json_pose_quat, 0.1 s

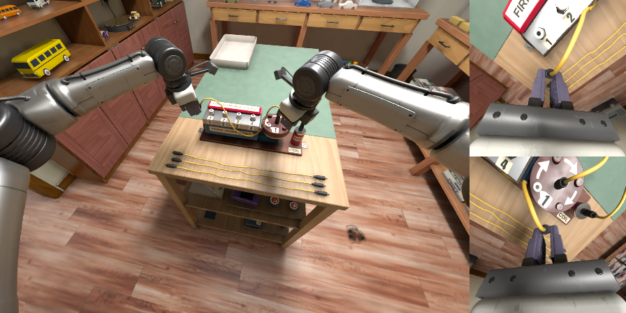R 651 -65 181, 28 9 -96, 74 -65 15, 12. L 656 237 178, 23 -12 -97, -83 -54 -13, 12. Camera 233 15 530, 59 12 -80, 20 -98 0
{"right": {"position": [0.651, -0.065, 0.181], "rotation": [0.019, 0.897, 0.417, 0.145], "gripper": 0.012}, "left": {"position": [0.656, 0.237, 0.178], "rotation": [0.005, -0.868, 0.480, -0.129], "gripper": 0.012}}

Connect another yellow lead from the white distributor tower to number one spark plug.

{"right": {"position": [0.669, -0.044, 0.195], "rotation": [-0.023, 0.904, 0.374, 0.208], "gripper": 0.000}, "left": {"position": [0.676, 0.228, 0.192], "rotation": [-0.039, -0.876, 0.443, -0.186], "gripper": 0.000}}
